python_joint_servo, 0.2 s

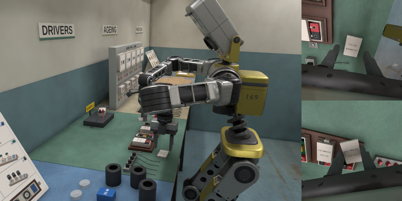R joints 90 32 -102 102 -93 78 44, 427 -105 69, 1 0 -100, 45 -89 0, 39. L joints 92 45 -114 136 74 -73 -3, 278 146 43, 0 0 -100, -99 10 0, 58. Torso joints 386. Base. Camera 148 1097 545, 19 -94 -29, -98 -21 4
right.servo_j([1.572, 0.561, -1.776, 1.786, -1.619, 1.367, 0.761])
right.gripper.move(0.039)
left.servo_j([1.602, 0.792, -1.991, 2.375, 1.293, -1.282, -0.054])
left.gripper.move(0.058)
torso.move(0.386)
base.move(0.000, 0.000, 0.000)

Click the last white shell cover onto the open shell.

right.servo_j([1.560, 0.589, -1.778, 1.874, -1.651, 1.369, 1.139])
right.gripper.move(0.029)
